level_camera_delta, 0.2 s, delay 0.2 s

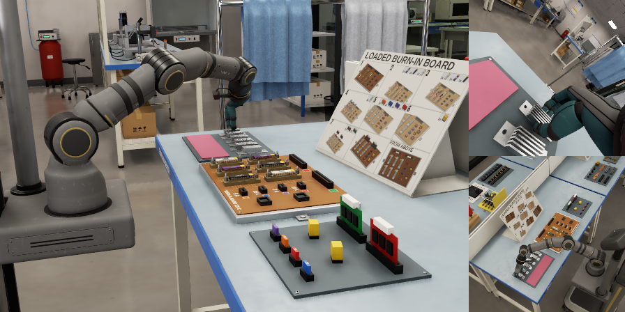R -17 362 1643, 0 100 0, -21 0 98, 19, tips 13 23 104, 18 55 105, 3 55 105. Base. Camera 1185, -1 26 96, 100 3 0

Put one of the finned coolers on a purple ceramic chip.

R503462483500500500484t502520493i499488496m500493497
